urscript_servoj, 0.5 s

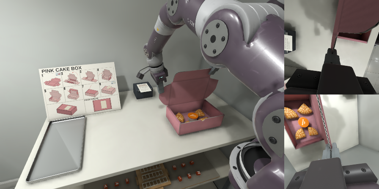R joints -10 23 38 73 4 22 -85, 580 -95 1131, 39 10 -91, 92 -1 39, 6. L joints 4 65 -5 74 20 46 -108, 592 170 1049, 6 -25 -97, -100 -1 -6, 2. Torso joints 884. Base. Camera 1 410 1418, 83 -20 -53, -24 -97 -1
servoj([-0.1674, 0.4054, 0.6652, 1.2681, 0.0777, 0.3869, -1.4817]) # right
rq_move(238) # right
servoj([0.0706, 1.1333, -0.0945, 1.2858, 0.3554, 0.8036, -1.8806]) # left
rq_move(249) # left
set_torso([0.884])
set_base([0.000, 0.000, 0.0000])

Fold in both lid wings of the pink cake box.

servoj([-0.2120, 0.2477, 0.9917, 1.5587, 0.0690, -0.6441, -1.5136]) # right
rq_move(255) # right
servoj([0.0609, 1.1440, -0.0937, 1.2777, 0.3570, 0.8009, -1.8717]) # left
rq_move(254) # left
set_torso([0.883])
set_base([0.000, 0.000, 0.0002])
